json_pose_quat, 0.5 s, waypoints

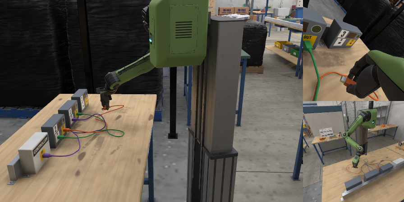R 288 -526 66, -3 -12 -99, 28 -95 11, 10, tips 16 34 124, 25 58 125, 7 59 125, -10 43 56. Base. Camera 338 987 645, -19 -92 -35, -98 21 -2
{"arm": {"position": [0.288, -0.526, 0.066], "rotation": [0.059, 0.988, 0.138, -0.023], "gripper": 0.010, "thumb": [0.016, 0.034, 0.124], "index": [0.025, 0.058, 0.125], "middle": [0.007, 0.059, 0.125], "ring": [-0.010, 0.043, 0.056]}, "base": [0.000, 0.000, 0.000]}

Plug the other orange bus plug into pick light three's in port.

{"arm": {"position": [0.330, -0.617, 0.063], "rotation": [0.085, 0.987, -0.130, 0.046], "gripper": 0.000, "thumb": [0.019, 0.062, 0.113], "index": [0.021, 0.044, 0.119], "middle": [0.005, 0.045, 0.118]}}
